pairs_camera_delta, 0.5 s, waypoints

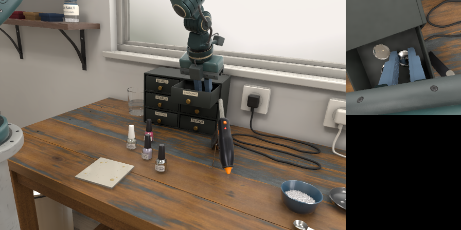R 91 -61 812, 14 76 63, 87 21 -44, 17. Camera 368, 4 -94 -35

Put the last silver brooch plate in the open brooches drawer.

position x=+0 y=+3 z=+1 rotation rx=+0.0 ry=+0.1 rz=+0.0 grip=+15
